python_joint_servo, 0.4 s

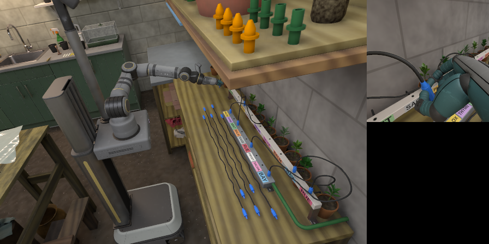R joints -80 73 -83 102 79 13 53, 631 140 189, 73 29 -61, 47 -87 15, 2, tips 15 29 90, 15 48 91, 5 38 53. Torso joints 573. Base. Camera 308 -977 814, 5 80 -60, 98 -16 -13
arm.servo_j([-1.399, 1.280, -1.442, 1.780, 1.384, 0.229, 0.927])
arm.gripper.move(0.002)
arm.move_thumb(0.015, 0.029, 0.090)
arm.move_index(0.015, 0.048, 0.091)
arm.move_middle(0.005, 0.038, 0.053)
torso.move(0.573)
base.move(0.000, 0.000, 0.000)

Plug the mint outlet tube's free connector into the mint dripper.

arm.servo_j([-1.126, 1.768, -1.705, 1.174, 1.177, 0.505, 1.920])
arm.gripper.move(0.000)
arm.move_thumb(0.018, 0.048, 0.079)
arm.move_index(0.019, 0.030, 0.077)
